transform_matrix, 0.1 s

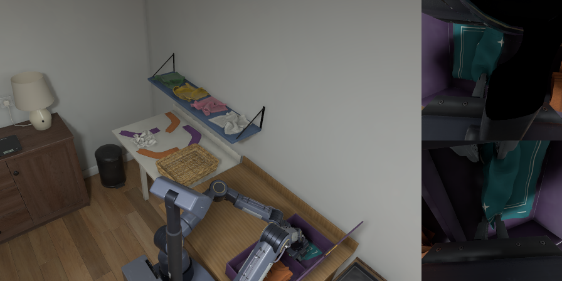R 632 -150 31, 36 -17 -92, 93 1 37, 14. L 632 -36 39, 37 -17 -91, -93 0 -37, 22. Base. Camera -351 -563 1445, 51 62 -60, 79 -61 4
right matrix: 0.056 0.930 0.364 0.632 0.986 0.006 -0.169 -0.150 -0.159 0.368 -0.916 0.031; gripper: 0.014
left matrix: -0.061 -0.929 0.366 0.632 -0.985 -0.004 -0.174 -0.036 0.163 -0.371 -0.914 0.039; gripper: 0.022
base: 0.000 0.000 0.000

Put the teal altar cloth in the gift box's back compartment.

right matrix: 0.059 0.929 0.364 0.633 0.985 0.004 -0.170 -0.149 -0.159 0.369 -0.916 0.035; gripper: 0.022
left matrix: -0.060 -0.928 0.367 0.634 -0.984 -0.006 -0.175 -0.036 0.165 -0.372 -0.913 0.043; gripper: 0.025
